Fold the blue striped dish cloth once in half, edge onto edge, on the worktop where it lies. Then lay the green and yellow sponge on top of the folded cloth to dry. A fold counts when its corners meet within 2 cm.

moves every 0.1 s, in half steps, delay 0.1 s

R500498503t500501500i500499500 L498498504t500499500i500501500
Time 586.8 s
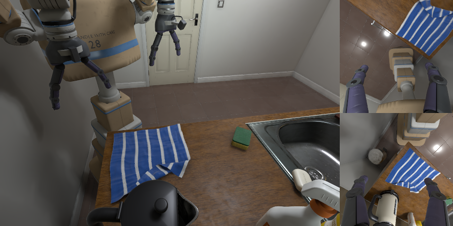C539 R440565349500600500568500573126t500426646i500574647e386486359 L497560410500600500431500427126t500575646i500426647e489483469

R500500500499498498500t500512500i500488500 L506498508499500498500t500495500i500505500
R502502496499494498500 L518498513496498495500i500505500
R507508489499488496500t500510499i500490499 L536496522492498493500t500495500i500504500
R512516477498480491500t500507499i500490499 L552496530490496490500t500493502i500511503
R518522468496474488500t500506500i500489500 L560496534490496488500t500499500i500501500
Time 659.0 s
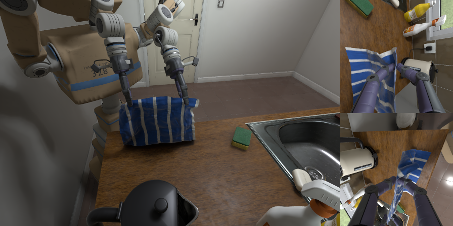C539 R467582364520589459484544588000t500494647i500508648e400507382 L514582365529568433504429429000t500507646i500492648e501523466

R506516469 L508516475499504506500
R508520462 L511520468499506506500
R507522461 L511524466499506506500
R506522462 L509524467498506507500
R505524465 L506524467498506507500
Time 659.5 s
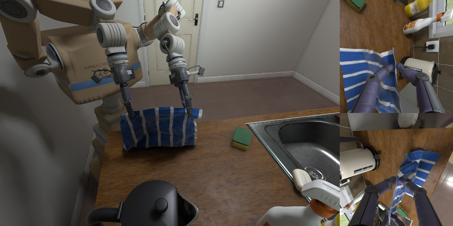C539 R469588353520589460484544588000t500494647i500508648e402511377 L517589356522570432505430429000t500507646i500492648e501531459

R506526467 L508524468499506506500
R505528465 L508528468499506506500
R504530466 L506528469499506506500
R503532469 L504530473498504504500
R503532472e512534470 L504532476
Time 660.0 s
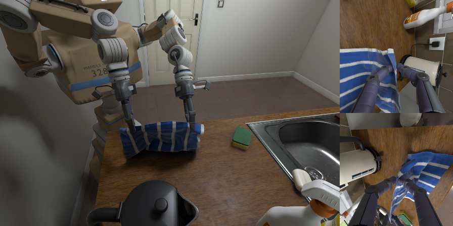C539 R471595345520589460483544588000t500494647i500508648e404516372 L519596348515571431505430429000t500507646i500492648e499540453

R501528479 L502526480498502501500
R499522486 L502520486
R499510493 L499508496498500501500
hold
L499498506
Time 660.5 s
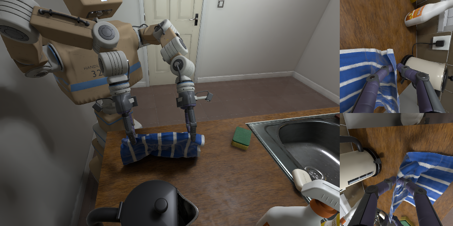C539 R472601340520589460483544588000t500494647i500508648e406521367 L519601343514571431505429429000t500507646i500492648e495548448

hold
L499498506
hold
hold
L499498508
R501496504
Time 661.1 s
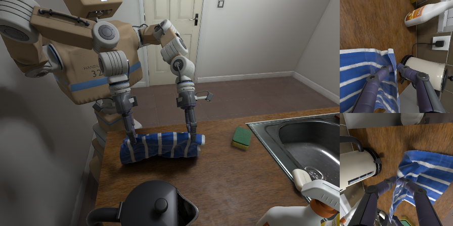C539 R472601340520589459484544588000t500494647i500508648e406521367 L519601343514570430505429429000t500507646i500492648e496548448

L499496508
hold
hold
hold
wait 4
R498504494 L498504504499506506500
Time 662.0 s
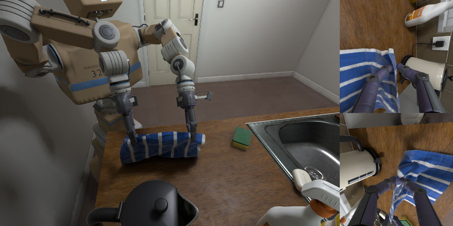C539 R472601340520589459484544588000t500494647i500508648e406521367 L519601343514570430505429429000t500507646i500492648e496548448

R497514484500502500500 L498514501499512511500
R500524474e509528480 L500524500500514513500
R500530472500502500500e511538473 L501530502499514511500
R497538484501504502500 L499538506498510507500
R498540507501506502500 L499540511
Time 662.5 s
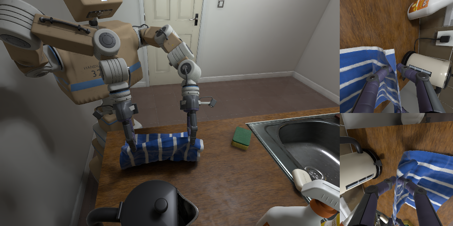C539 R472606335519589459485544589000t500494647i500508648e407525363 L519606342501571430505430429000t500507646i500492648e497554447

R497532528500506503500 L496534521
R495522545 L498522532
R496514552501504502500 L499514540
R495508555501504502500 L498508545
R495508555501504502500 L496508547
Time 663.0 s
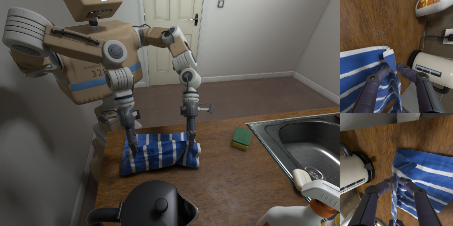C539 R471615343516590460488542590000t500494647i500508648e412529365 L519615348500570429504429430000t500507646i500492648e508553454

R495508555501504502500e521498526 L496508549501500502500
R496510552501504502500e523498528 L498510548
R495512551501504502500 L496512547
R494514553501504502500 L495514548
R494516553503504503500 L495514551
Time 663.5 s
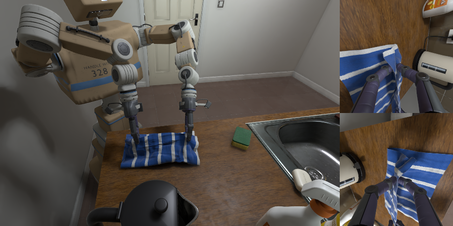C539 R470618356513591460491542590000t500494647i500508648e417529371 L519618360499570429505429430000t500507646i500492648e517551465

R495516551503504503500 L496514552
R495514548501504502500 L496514549
R494512541501504502500 L497512541
R494510531 L497508531
R497504518500502500500 L497504518
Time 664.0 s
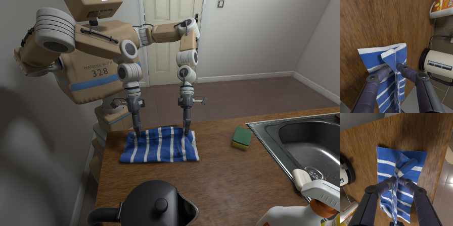C539 R470622368510591460493541591000t500494647i500508648e421531376 L518622372499570429505429430000t500507646i500492648e523550474

hold
hold
hold
hold
hold
R496498498 L497496497
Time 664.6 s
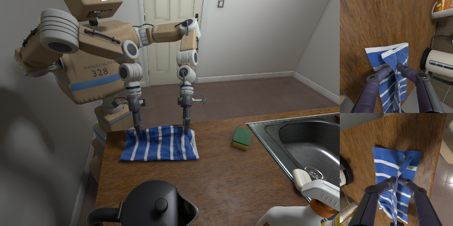C539 R470623370510591460494541591000t500494647i500508648e422531377 L518623373499571429505429429000t500507646i500492648e524550474

L498498494
R496498498 L497498497
hold
hold
R497498503
R495504507495498494500 L498502507500498497500
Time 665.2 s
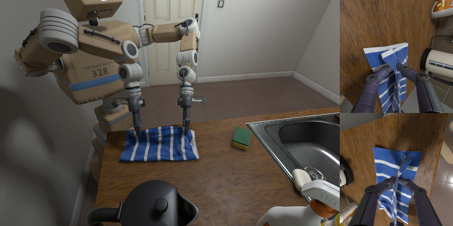C539 R470623369510591460494541591000t500494647i500508648e422532376 L518623373499571429505429429000t500507646i500492648e523550474

R493510513490494490500 L497508515502496496500
R492514519486492486500 L496512521502496496500
R492516519486492483500 L498514522502496496500
R492520519487494484500 L498518522502496496500
R492520519491496489500t500517492i500475487 L496518521e501502502
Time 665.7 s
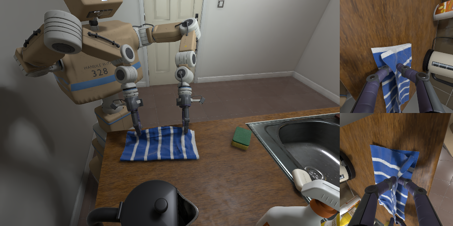C539 R469626373522585452494550586000t500494647i500508648e424533379 L518626377504572430505430429000t500507646i500492648e525551475

R493516516495496494500t500519490i500472484 L497516518e503504503
R494514512t500518490i500473485 L498512514
R495506507t500519490i500472484 L499506508
Rt500521488i500468481
R496498501t500524486i500465478
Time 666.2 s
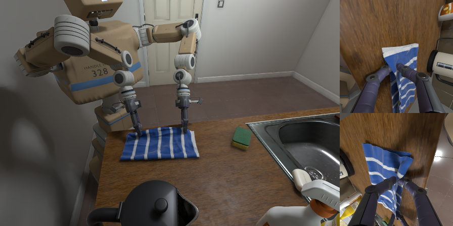C539 R469630376526582450494553585000t500494647i500508648e427536382 L518630380504572430505430428000t500507646i500492648e525551477

Rt500526484i500462474
Rt500528482i500459471
hold
hold
Ri500459471
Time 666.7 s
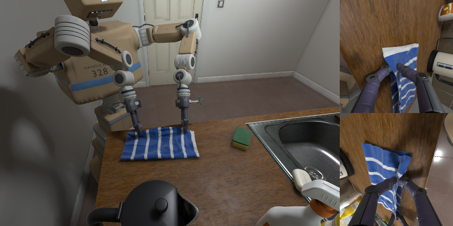C539 R469630376527582450494553585000t500495646i500508648e427536382 L518630380504572430505430428000t500507646i500492648e525551477

hold
hold
R499498498
R499498496t500526483i500460471 L502496499t500473484i500541471
R499496496t500517489i500470480 Lt500482489i500530481
Rt500499497i500492493 Lt500501497i500505494
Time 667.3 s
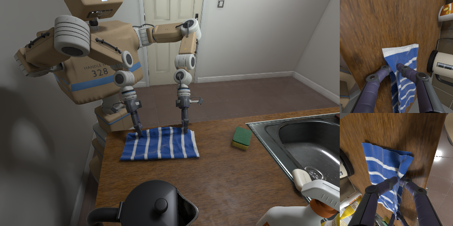C539 R469630375526583450494553585000t500496645i500509649e427536381 L518630380504572430505430428000t500507646i500492648e525551477

Rt500486501i500508498 Lt500514500i500487498
Rt500484502i500511499 Lt500516500i500483499
Rt500484502i500513500 L497496500t500515501i500482501
R497498500t500494501i500507501 Lt500506501i500492501
Rt500499500i500502500 Lt500501501i500496501
